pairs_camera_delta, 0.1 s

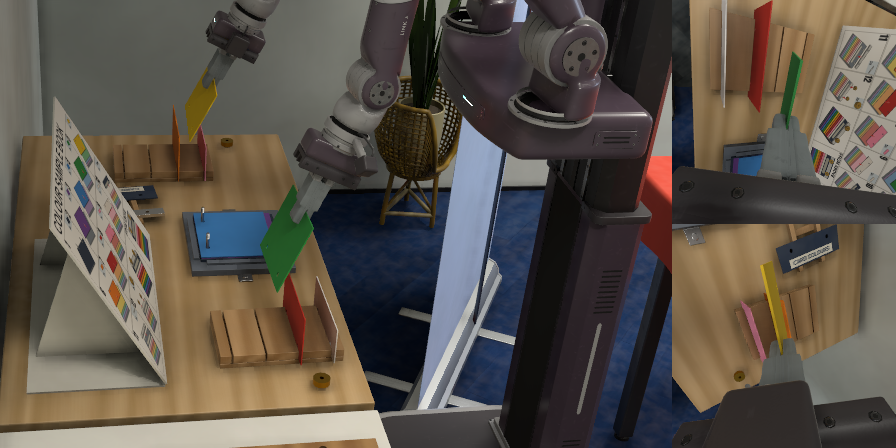R -230 -261 2049, -51 77 38, -84 -36 -40, 1. L -52 -15 1664, -47 83 30, -85 -34 -40, 1. Base. Camera 996, 9 -87 -49

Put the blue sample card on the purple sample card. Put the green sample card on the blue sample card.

R: position x=+22 y=+20 z=-26 rotation rx=-3.0 ry=-4.9 rz=+6.6 grip=-1 | L: position x=-13 y=-7 z=+28 rotation rx=-0.5 ry=-3.9 rz=+8.7 grip=-1 | base forward=+0 left=+0 turn_left=+0.0
